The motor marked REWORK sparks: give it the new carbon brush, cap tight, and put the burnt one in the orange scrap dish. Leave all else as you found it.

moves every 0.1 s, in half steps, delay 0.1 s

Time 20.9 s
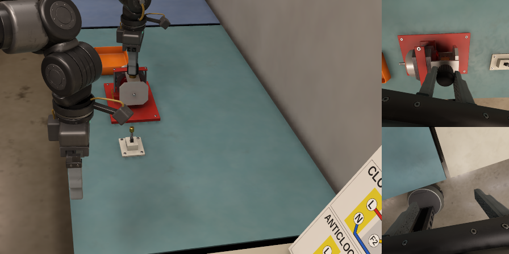C533 R460656450500600500513500401110e407577418 L472681601500600500508500400040e424598637

L499500498500494500500
L499500498501508502500
L499500498501546502500
L500500500500590500500
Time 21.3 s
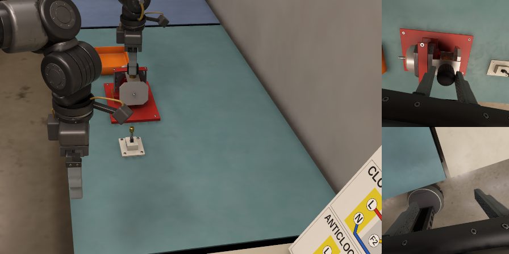C533 R460656450500600500513500401110e407577418 L472681600500600500500500400038e424597636

L501500502500616500500e492478490
L501498502500622500500
L500498500500624500500
L499500498500624500500e490476487
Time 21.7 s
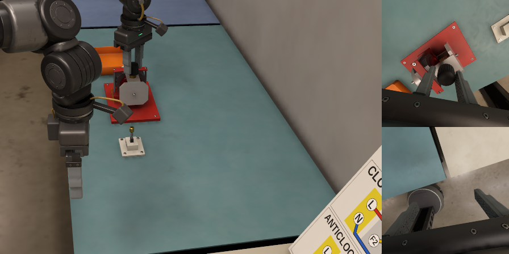C533 R460656450500600500513500401110e407577418 L472681601500600500428500431038e423593634

L500500500500622500500e493486492
L498498501500620500500
L498498501500622500500e499500503
L500500500500624500500
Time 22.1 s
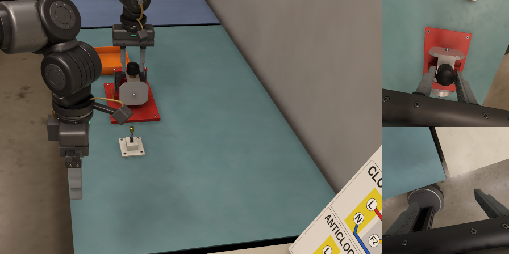C533 R460656450500600500513500401110e407577418 L472681601500600500400500497038e422591633

L500502500500622500500e502504503
L500500500500622500500
L500500500500624500500e499502503
L500498500500624500500e501502502
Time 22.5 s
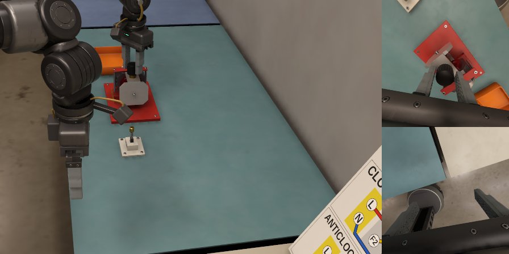C533 R460656450500600500513500401110e407577418 L472681601500600500431500572038e422591633

L500500500500622500500
L500500500500622500500e500500500
L500500500500622500500
L500500500500622500500e500506504
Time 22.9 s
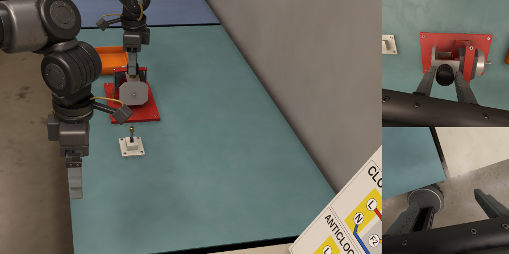C533 R460656450500600500513500401110e407577417 L472681600500600500508500600038e422591633

L500498500500622500500
L498500501500622500500e502504503
L500498500500624500500
L498502501500624500500e502504503
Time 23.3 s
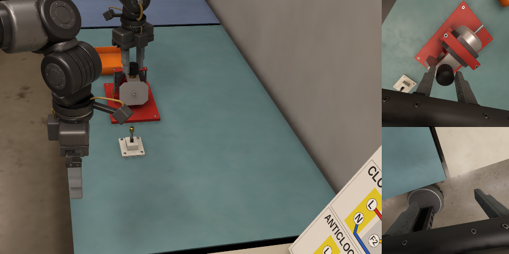C533 R460656450500600500513500401110e407577418 L472681600500600500579500561038e422591633

L500500500500622500500
L500500500500614500500e502506503
L500498500500576500500
hold
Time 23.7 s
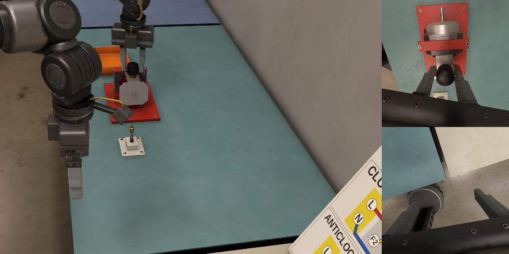C533 R460656450500600500513500401110e407577418 L472681600500600500599500486038e422591633

L500500500500506500500
L500500500500500500483
hold
hold
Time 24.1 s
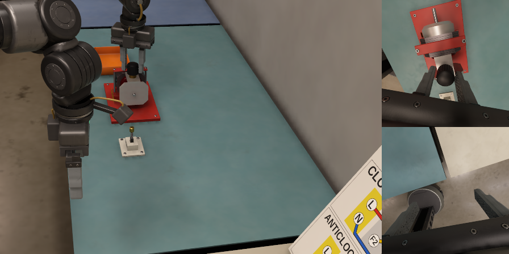C533 R460656450500600500513500401110e407577418 L472681600500600500598500479034e422591633

hold
hold
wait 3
L498500501500454500500
L498500501500408500500
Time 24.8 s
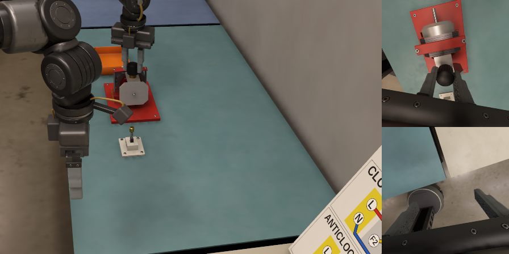C533 R460656450500600500513500401110e407577418 L472681600500600500599500489030e422592633

L498500501500382500500
L500500500500378500500
L500500500500376500500e506514506
L500500500500378500500e501504502
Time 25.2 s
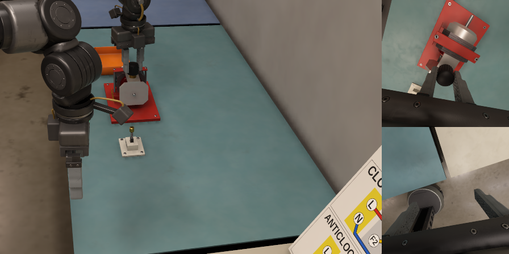C533 R460656450500600500513500401110e407577418 L472681600500600500582500557030e423595635

L500500500500378500500e498498501
L501500502500376500500e499502503
L501500502500376500500e498498501
L501500502500378500500e498500501
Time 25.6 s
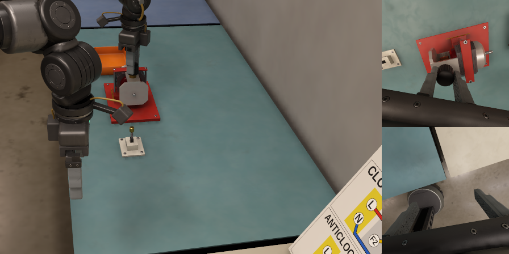C533 R460656450500600500513500401110e407577418 L472681600500600500513500599030e423596636

L501500502500378500500e498498501
L501500502500378500500e499500503
L501500502500376500500e498498501
L501500502500376500500e499500503
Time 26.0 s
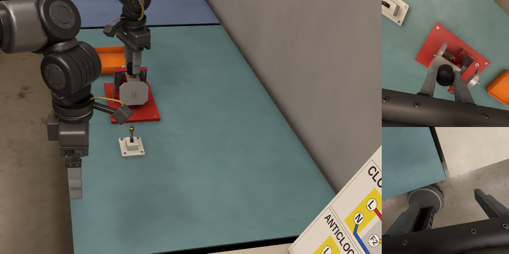C533 R460656450500600500513500401110e407577418 L472681600500600500435500576030e423596635

L499500503500378500500e498498501
L499500503500376500500
L499500503502378499500e500500500
L499500503500378500500e499496498
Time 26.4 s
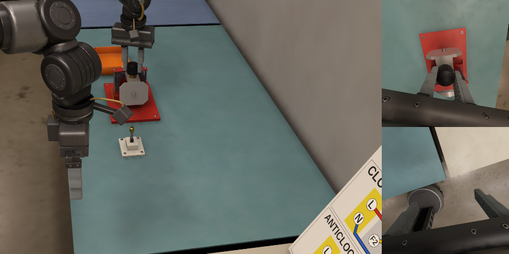C533 R460656449500600500513500401110e407577418 L472681600500600500400500502030e423596636

L499500503500378500500e498494497
L499500503502376499500e500500500
L499500503500378500500e500500500
L499500503500376500500e500500500
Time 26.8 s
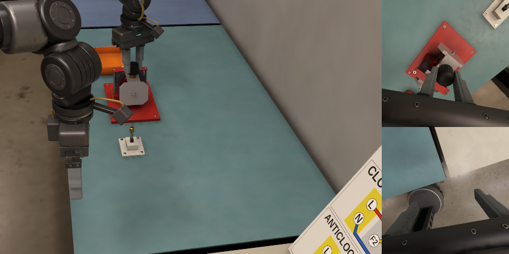C533 R460656449500600500513500401110e407577418 L472681600500600500431500427030e423596636

L499500503500378500500
L499500503500386500510e502500499
L499500503501424502508
L498500501501466502500
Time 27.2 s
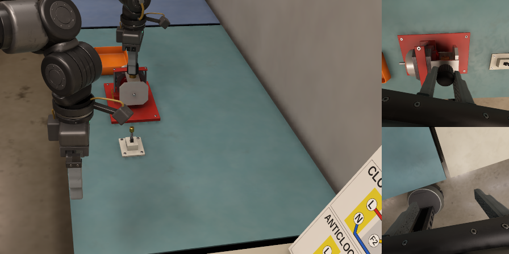C533 R460656450500600500513500401110e407577418 L472681600500600500504500400031e423596636

L498500501500494500500
L500500500500508500500
L500498500500548500500
L500498500500590500500e494480490
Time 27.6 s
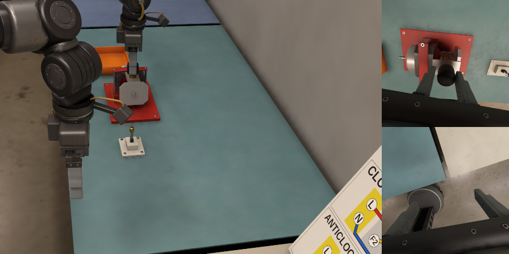C533 R460656450500600500513500401110e407577418 L472681601500600500500500400038e423596636

L499498498500616500500
L499500498500622500500
L500500500500624500500
L501500502500622500500
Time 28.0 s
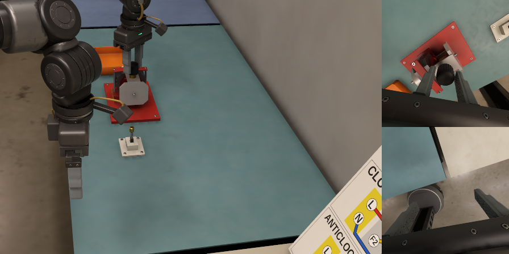C533 R460656450500600500513500401110e407577417 L472681600499600500428500431038e422591633

L501500502500622500500e498500501
L499500498500622500500
L500500500500622500500e500504504
L500498500500622500500
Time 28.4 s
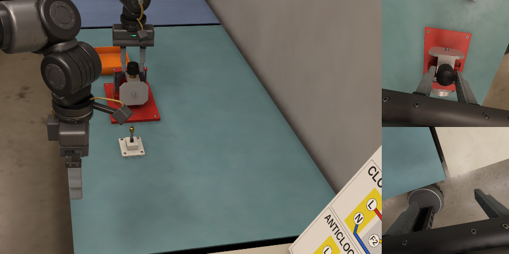C533 R460656450500600500513500401110e407577418 L472681601500600500400500497038e422591633

L500500500500624500500e500504504
L500500500500624500500
L500500500500622500500e500504504
L500498500500622500500e500502504
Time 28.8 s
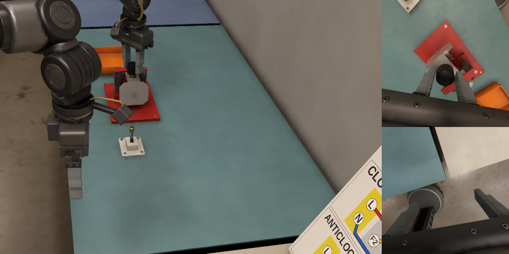C533 R460656450500600500513500401110e407577418 L472681601500600500439500579038e422591633

L498500501500622500500
L499500503500624500500e498498501
L500500500500624500500
L499500498500624500500e502506503
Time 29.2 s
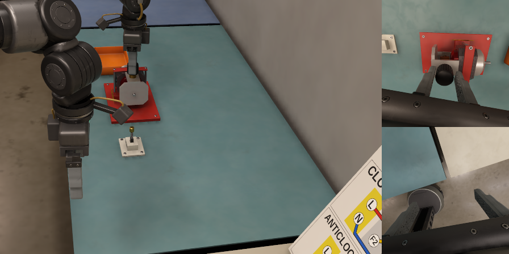C533 R460656450500600500513500401110e407577417 L472681601500600500508500600038e422591633

L500500500500622500500
L498502501500622500500e502504503
L501500502500622500500
L500500500500622500500e500502500
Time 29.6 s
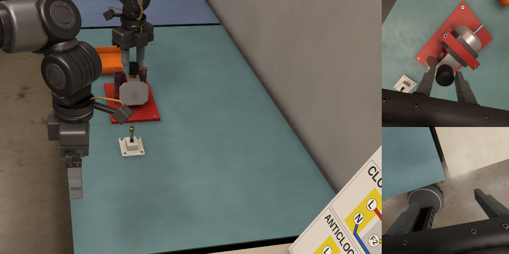C533 R460656450500600500513500401110e407577417 L472681601500600500585500552038e422591633

L500498500500622500500e500500500
L498500501500614500500e502506503
L500500500500576500500
hold
